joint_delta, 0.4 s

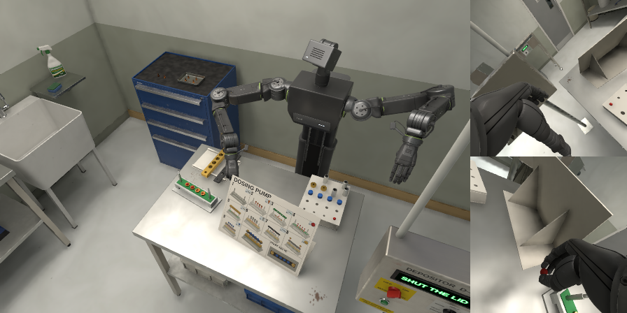R joints 75 63 -86 109 71 -48 18, 524 -220 1039, -2 1 -100, 84 54 -1, 8, tips 12 29 104, 20 50 105, 5 48 105, -9 35 49, -18 35 44. L joints 37 117 -17 118 108 -64 20, 391 413 1303, 0 0 -100, -100 0 0, 81, tips 13 10 103, 18 -89 104, 3 -90 105, -11 -90 102, -24 -88 86. Torso joints 838. Base. Camera 1322 306 2197, -58 -38 -72, -50 87 -5

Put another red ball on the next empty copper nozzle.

R525490514262713503207492t501505498i499497499m500497499r500500500l500499501 L499500501500500499500500 B500500500
